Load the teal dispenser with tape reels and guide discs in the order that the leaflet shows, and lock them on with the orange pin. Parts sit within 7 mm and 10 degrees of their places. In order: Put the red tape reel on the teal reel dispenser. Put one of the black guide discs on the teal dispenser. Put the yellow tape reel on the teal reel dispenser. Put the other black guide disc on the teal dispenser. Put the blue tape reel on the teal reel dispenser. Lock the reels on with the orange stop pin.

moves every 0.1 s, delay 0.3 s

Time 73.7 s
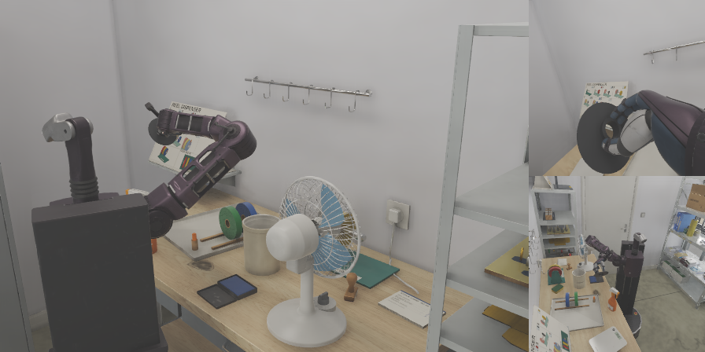C518 R413585666444556562563480575032t512515604i520559606m505559605r492536547l482535543e477575584

R497492497e497498502
hold
hold
hold
hold
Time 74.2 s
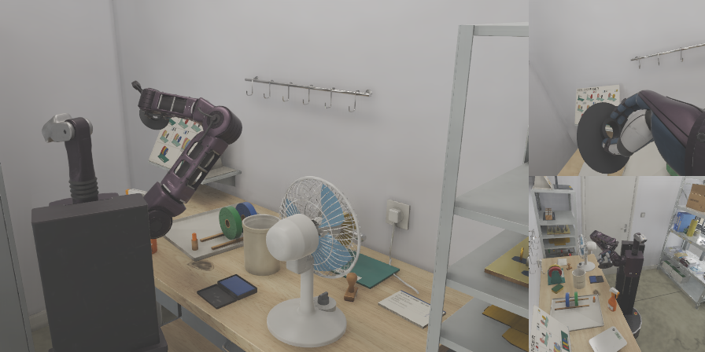C518 R410575662448554566572487568032t512515604i520559606m505559605r492536547l482535543e471569581

R499499500
B498499500
B493497500
B485495500
R501499497501500500500 B477492500
B468489500
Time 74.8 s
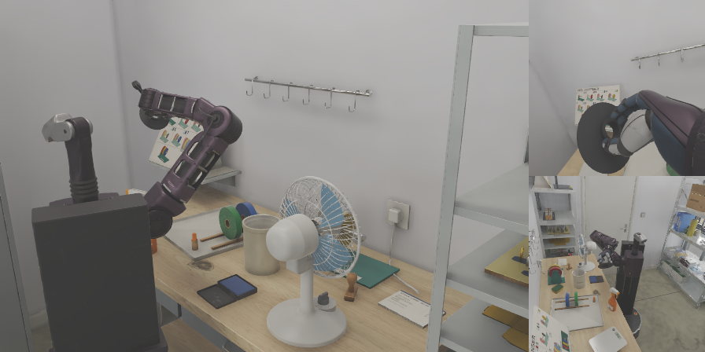C518 R410575662448555565572486569032t512515604i520559606m505559605r492536547l482535543e472569581

B461486500
B454484500
B449482500
B443480500
B439478500
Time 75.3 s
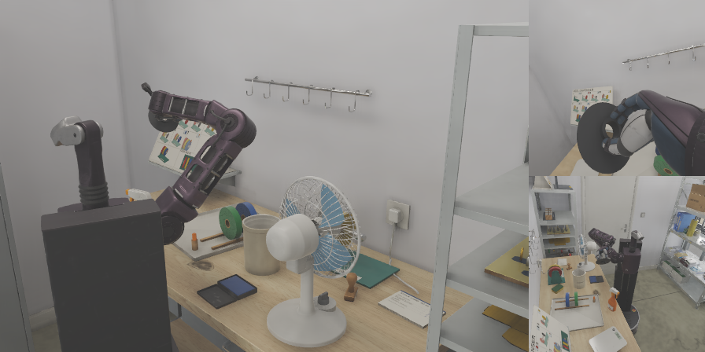C518 R423575648448554566572486568032t512515604i520559606m505559605r492536547l482535543e485569567

B435477500
B433476500
B432476500
B432476500
B431475500
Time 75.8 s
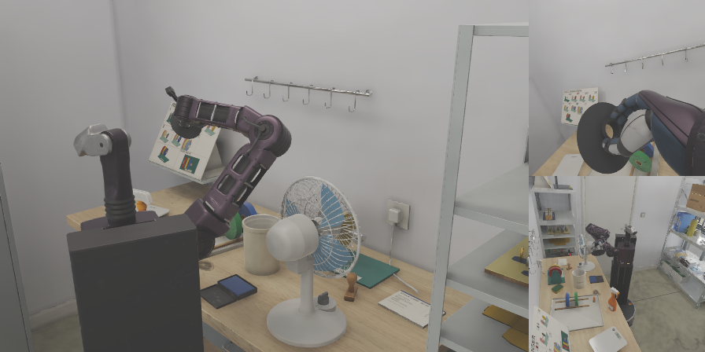C518 R447575623448554566572486568032t512515604i520559606m505559605r492536547l482535543e508569542

B432476500
B435477500
B438478500
Rt502513498m501494499r499501500 B444480500
B450482500
